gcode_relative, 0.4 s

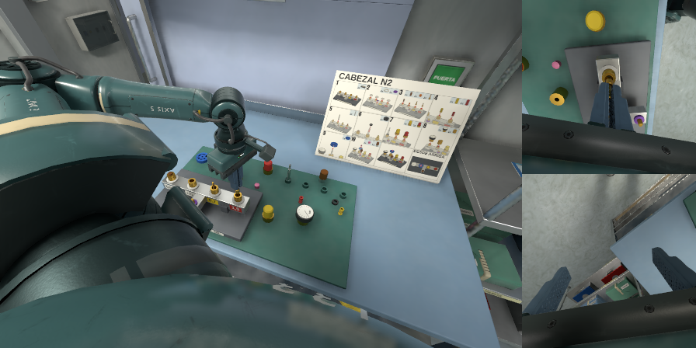R 358 -214 330, 0 0 -100, 0 100 0, 110. L 293 376 145, 0 1 -100, -99 -14 0, 4. Base. Head 47 46. Camera 84 59 563, 47 51 -72, 73 -68 0

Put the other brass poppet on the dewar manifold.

T2 G91 G1 X0.4 Y0.7 Z-9.4 A0.0 B0.0 C0.0 S0.0
